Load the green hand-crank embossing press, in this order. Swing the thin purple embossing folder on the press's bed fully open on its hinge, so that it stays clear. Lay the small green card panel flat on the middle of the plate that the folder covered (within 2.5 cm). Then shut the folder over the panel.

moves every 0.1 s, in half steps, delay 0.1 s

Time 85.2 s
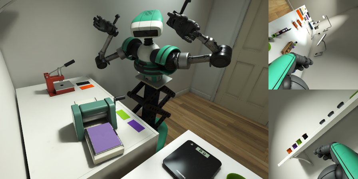C527 R461516479539498408416458465096t515488623i521606624m504606625r487607622l472604602e430601564 L544506396446489416424462553096t515512623i521394624m504394625r487393622l472396602e621545445

hold
L498500500
L488508497504504500500
L473522493512512503500e495502493
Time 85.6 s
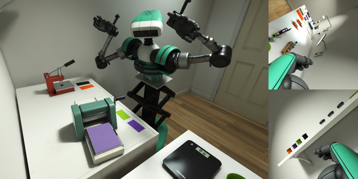C527 R461516479539498408416458465096t515488623i521606624m504606625r487607622l472604602e431601564 L544506396446489416424462553096t515512623i521394624m504394625r487393622l472396602e621545445

L453538488519520506500e493504489
L433554486527528511500e490504485
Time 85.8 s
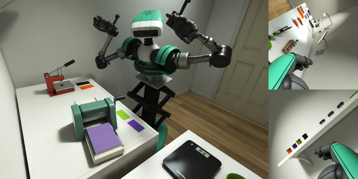C527 R461516479539498408416458465096t515488623i521606624m504606625r487607622l472604602e430601563 L540509395442493419428458555096t515512623i521394624m504394625r487393622l472396602e620545444

L417568488536534516500e487506478
L402584494546540520500e483508476
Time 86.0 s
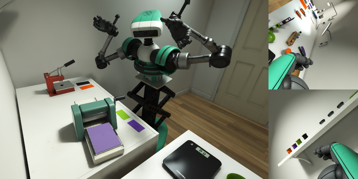C527 R461516479539498408416458465096t515488623i521606624m504606625r487607622l472604602e431601564 L533515394434498425436450558096t515512623i521394624m504394625r487393622l472396602e618545442

L393596505555542527500e479514471
L385604520567544532500e478520469
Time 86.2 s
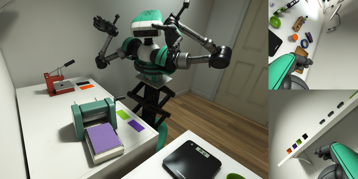C527 R461516479539498408416458465096t515488623i521606624m504606625r487607622l472604602e431601564 L522524394424505435448436556096t515512623i521394624m504394625r487393622l472396602e616547439

L383604536580542540500e476522469
L385600551591536545500e474526467
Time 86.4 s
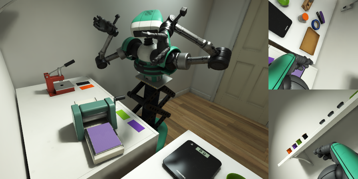C527 R461516479539498408416458465096t515488623i521606624m504606625r487607622l472604602e430601564 L510535396415509448464418544096t515512623i521394624m504394625r487393622l472396602e614548436

L392586561603528551500e474532467
L400568564612520554500e476536469
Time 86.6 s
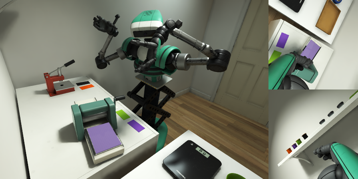C527 R461516479539498408416458465096t515488623i521606624m504606625r487607622l472604602e431601564 L498545402408509461483403517096t515512623i521394624m504394625r487393622l472396602e611551433

L410550558620510555500e477544471
L423532541628500554500e479552473
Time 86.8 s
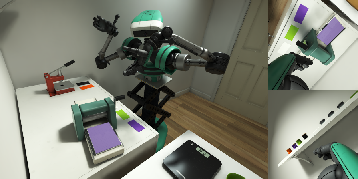C527 R461516479539498408416458465096t515488623i521606624m504606625r487607622l472604602e431601564 L488551409405505470502403478096t515512623i521394624m504394625r487393622l472396602e609554430

L436520516633488552500e480554479
L447514488637478547500e484554480
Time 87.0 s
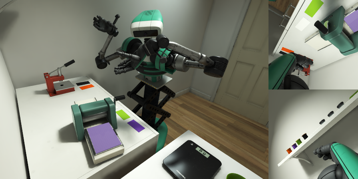C527 R461516479539498408416458465096t515488623i521606624m504606625r487607622l472604602e431601564 L481554413405502470518424437096t515512623i521394624m504394625r487393622l472396602e607559428

L461516457636470543500e488558484
L472530428637462537500e489560491
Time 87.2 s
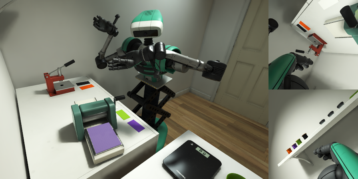C527 R461516479539498408416458465096t515488623i521606624m504606625r487607622l472604602e430601563 L476555411407504463534465413096t515512623i521394624m504394625r487393622l472396602e606564427

L487544408631456530500e496556498
L498570397626454523500e500556502
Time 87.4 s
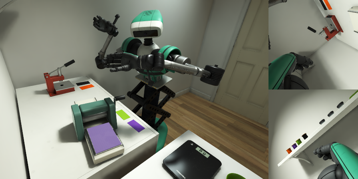C527 R461516479539498408416458465096t515488623i521606624m504606625r487607622l472604602e430601563 L474559402412513454548513413096t515512623i521394624m504394625r487393622l472396602e605570426

L511588393619452518500e500546504
L520604398609452515500e505546509
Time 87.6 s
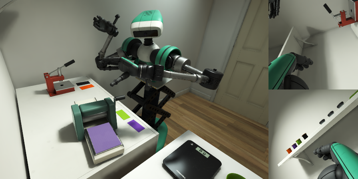C527 R461516479539498408416458465096t515488623i521606624m504606625r487607622l472604602e431601564 L474567391418528450557550436096t515512623i521394624m504394625r487393622l472396602e605574427

L529614411598454510500
L535614426586456506500
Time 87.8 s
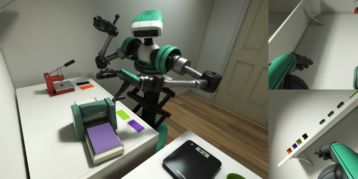C527 R461516479539498408416458465096t515488623i521606624m504606625r487607622l472604602e431601564 L477578381425544451562572469096t515512623i521394624m504394625r487393622l472396602e606579427

L537608442574460503500
L535594458560466501500
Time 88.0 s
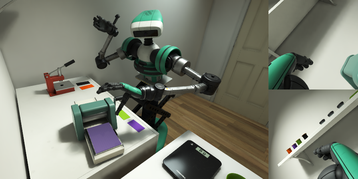C527 R461516479539498408416458465096t515488623i521606624m504606625r487607622l472604602e430601564 L481590374431557455563577500096t515512623i521394624m504394625r487393622l472396602e606582429

L530574471546474500500
L522554483532482500500
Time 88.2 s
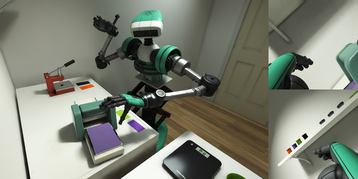C527 R461516479539498408416458465096t515488623i521606624m504606625r487607622l472604602e430601564 L484600370435565460562575522096t515512623i521394624m504394625r487393622l472396602e607583429

L513530490518490498500
L504512497
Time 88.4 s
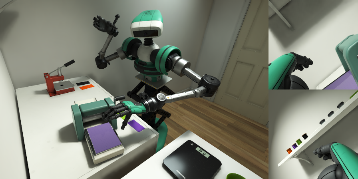C527 R461516479539498408416458465096t515488623i521606624m504606625r487607622l472604602e431601564 L486605369437569464560573533096t515512623i521394624m504394625r487393622l472396602e607583430

hold
hold
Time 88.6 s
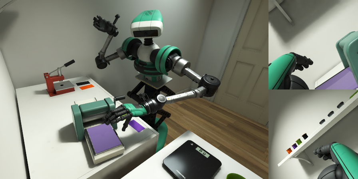C527 R461516479539498408416458465096t515488623i521606624m504606625r487607622l472604602e431601564 L487606368438570464560572535096t515512623i521394624m504394625r487393622l472396602e607583429

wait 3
L500498500
hold
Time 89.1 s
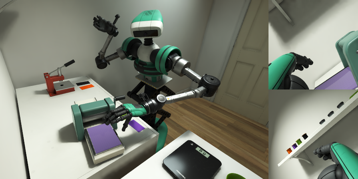C527 R461516479539498408416458465096t515488623i521606624m504606625r487607622l472604602e431601564 L487605368438570464561572534096t515512623i521394624m504394625r487393622l472396602e607583429

L502498500
hold
hold
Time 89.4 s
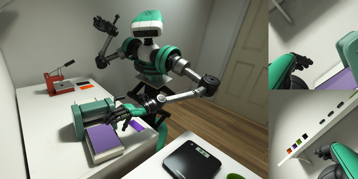C527 R461516479539498408416458465096t515488623i521606624m504606625r487607622l472604602e431601564 L487605368438570464561572534096t515512623i521394624m504394625r487393622l472396602e607583429

hold
L496504500
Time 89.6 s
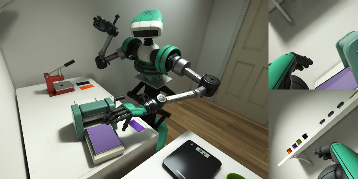C527 R461516479539498408416458465096t515488623i521606624m504606625r487607622l472604602e431601564 L487605368438570464561572534096t515512623i521394624m504394625r487393622l472396602e607583429

L494506499
L492508499
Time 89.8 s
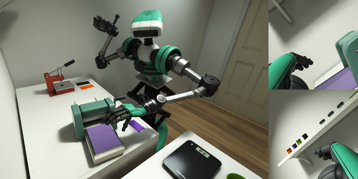C527 R461516479539498408416458465096t515488623i521606624m504606625r487607622l472604602e431601564 L486606368438570464561572534096t515512623i521394624m504394625r487393622l472396602e607583429

L492508499
L492510499
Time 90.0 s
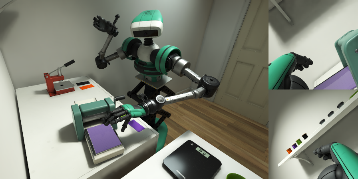C527 R461516479539498408416458465096t515488623i521606624m504606625r487607622l472604602e431601564 L485607368438570464561572535096t515512623i521394624m504394625r487393622l472396602e606584429

L492508499500500502500
L492508501
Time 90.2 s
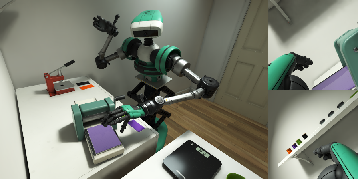C527 R461516479539498408416458465096t515488623i521606624m504606625r487607622l472604602e431601564 L484608368438569464560572535096t515512623i521394624m504394625r487393622l472396602e605586429

L494508499
L494510499
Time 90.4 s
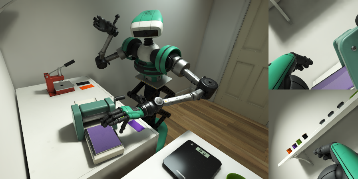C527 R461516479539498408416458465096t515488623i521606624m504606625r487607622l472604602e430601564 L484609368437569464560572534096t515512623i521394624m504394625r487393622l472396602e605587429

L492510499
L490506499
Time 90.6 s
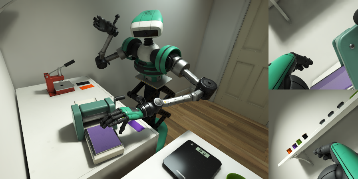C527 R461516479539498408416458465096t515488623i521606624m504606625r487607622l472604602e431601564 L483610368437569464560572535096t515512623i521394624m504394625r487393622l472396602e604588429

L490502497
L491500495
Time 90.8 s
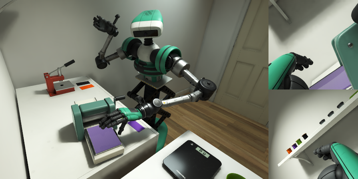C527 R461516479539498408416458465096t515488623i521606624m504606625r487607622l472604602e430601564 L482610368437569464560572535096t515512623i521394624m504394625r487393622l472396602e603589428

L491498493
L491498495
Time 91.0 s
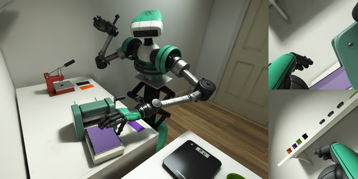C527 R461516479539498408416458465096t515488623i521606624m504606625r487607622l472604602e430601564 L481610367437569464560572535096t515512623i521394624m504394625r487393622l472396602e602589428

L491498495e488510497
L489500495
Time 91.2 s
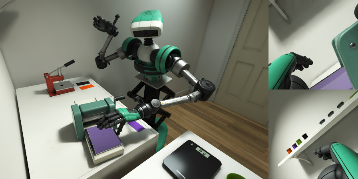C527 R461516479539498408416458465096t515488623i521606624m504606625r487607622l472604602e431601564 L480610366437569464560572535096t515514622i521394624m504394625r487393622l472396602e601590427

L489500493
L502500502t501496502
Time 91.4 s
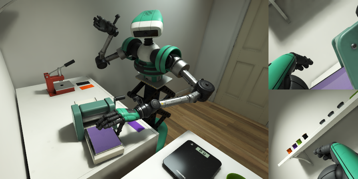C527 R461516479539498408416458465096t515488623i521606624m504606625r487607622l472604602e430601563 L479610366438569464560572535096t515517621i521394624m504394625r487393622l472396602e600590427

L506502503t501493503
Lt500493503
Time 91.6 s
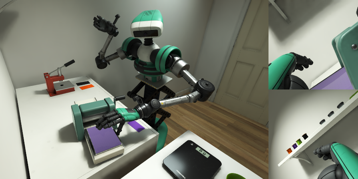C527 R461516479539498408416458465096t515488623i521606624m504606625r487607622l472604602e430601563 L480610366438570464560572535096t515514622i521394624m504394625r487393622l472396602e601590427

hold
Lt500494502
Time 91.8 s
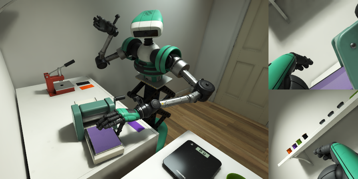C527 R461516479539498408416458465096t515488623i521606624m504606625r487607622l472604602e430601563 L480610366438569464560572535096t515514622i521394624m504394625r487393622l472396602e601590427

hold
L498494500t501493502
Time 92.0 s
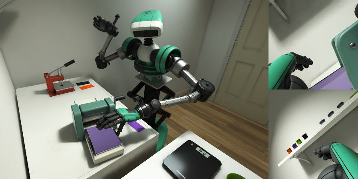C527 R461516479539498408416458465096t515488623i521606624m504606625r487607622l472604602e430601564 L480610366437569464560572535096t515514622i521394624m504394625r487393622l472396602e601590427

L500482500
L498470498
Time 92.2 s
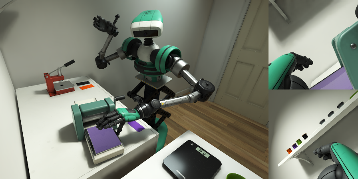C527 R461516479539498408416458465096t515488623i521606624m504606625r487607622l472604602e430601563 L480609366438570464560572535096t515514622i521394624m504394625r487393622l472396602e601589427

L496462498t500493502
L494460497t500492503
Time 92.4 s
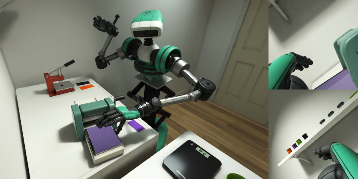C527 R461516479539498408416458465096t515488623i521606624m504606625r487607622l472604602e430601563 L480606366437569464560572535096t516513623i521394624m504394625r487393622l472396602e601587426

L491458493500498502500
L483450488498498502500t500496501
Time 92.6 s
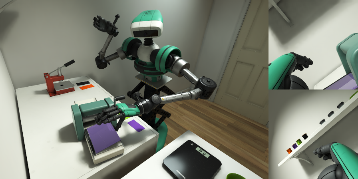C527 R461516479539498408416458465096t515488623i521606624m504606625r487607622l472604602e430601564 L479602366437569464560572535096t516508624i521394624m504394625r487393622l472396602e601584425

L474442483498500504500t500499500
L462436477498500504500t499501500
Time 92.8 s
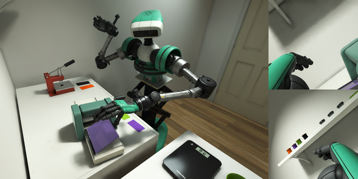C527 R461516479539498408416458465096t515488623i521606624m504606625r487607622l472604602e430601563 L476596364437568463559573534096t516506625i521394624m504394625r487393622l472396602e598582424

L449436470497500506500t499504499
L440438467495500507500t499505499
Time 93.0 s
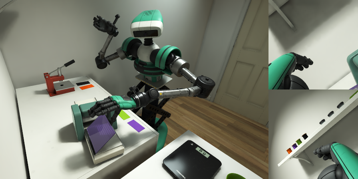C527 R461516479539498408416458465096t515488623i521606624m504606625r487607622l472604602e430601563 L471590361436567463558574534096t515508624i521394624m504394625r487393622l472396602e593582421

L432448462495500507500
L430462459495500505500
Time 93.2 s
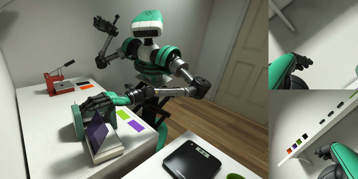C527 R461516479539498408416458465096t515488623i521606624m504606625r487607622l472604602e430601563 L465584357434565462556576533096t515512623i521394624m504394625r487393622l472396602e586583419

L434476462495500505500e424498483
L445488469495500505500e437498488
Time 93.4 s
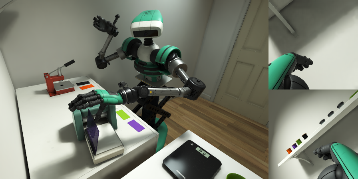C527 R461516479539498408416458465096t515488623i521606624m504606625r487607622l472604602e430601563 L458582353433563462555577532096t515512623i521394624m504394625r487393622l472396602e578583417

L460496477e452500494
L476502485498498504500e470506498
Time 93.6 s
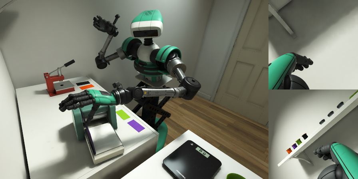C527 R461516479539498408416458465096t515488623i521606624m504606625r487607622l472604602e430601563 L453582351432562461554578531096t515512623i521394624m504394625r487393622l472396602e573582416

L489500491e484504500
hold
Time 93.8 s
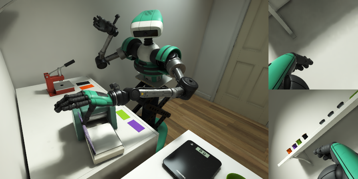C527 R461516479539498408416458465096t515488623i521606624m504606625r487607622l472604602e431601564 L452581350432561460553579531096t515513623i521394624m504394625r487393622l472396602e571582416

hold
hold
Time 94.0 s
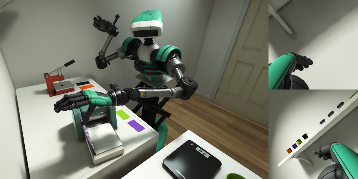C527 R461516479539498408416458465096t515488623i521606624m504606625r487607622l472604602e431601564 L452581350432561460553579531096t515513623i521394624m504394625r487393622l472396602e571583416

hold
Li498500500m500513500r500505501
Li496500500m500539491r500528499l501515506
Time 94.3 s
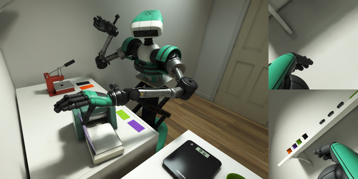C527 R461516479539498408416458465096t515488623i521606624m504606625r487607622l472604602e431601564 L452581350432561460553579531096t515513623i521394624m504396625r488394622l472396602e571583416

Li495500499m501557468r501560478l505546502
Lm502548453r502560452l507564478
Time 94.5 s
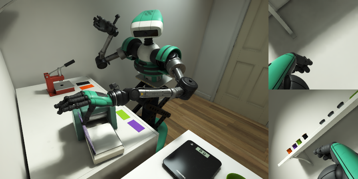C527 R461516479539498408416458465096t515488623i521606624m504606625r487607622l472604602e431601564 L452581350432561460553579531085t515513623i518395624m504432616r486423620l473413608e571583416

Lm502525459r503537447l506549454
Li499499500l503521458
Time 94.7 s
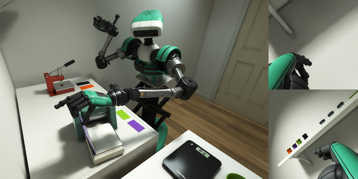C527 R461516479539498408416458465096t515488623i521606624m504606625r487607622l472604602e431601564 L452582350432561460553579531073t515513623i516395623m506456582r490460580l478460585e571583416

Lm501501492r500500487l500502477
Lm500500498l500499493
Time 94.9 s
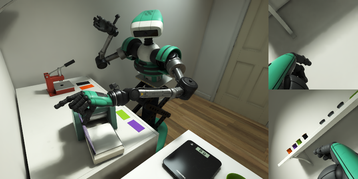C527 R461516479539498408416458465096t515488623i521606624m504606625r487607622l472604602e431601564 L452582350432561460553579531073t515513623i516393623m506457575r490460567l478462563e571583416

L500500500t500492502i499508502r500499499l501499496
L509502507502500498500t500486502i499512502
